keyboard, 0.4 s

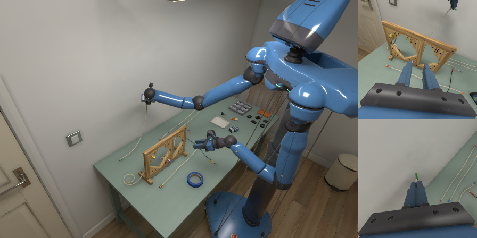R -202 842 1332, -20 68 70, 98 12 16, 4. L 143 917 962, -79 48 37, 42 0 91, 30. Base. Camera 1215, 2 60 80, 100 -4 0

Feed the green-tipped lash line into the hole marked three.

R> a33 r74 s59 i2 q2 j2 x4 L> d1 s1
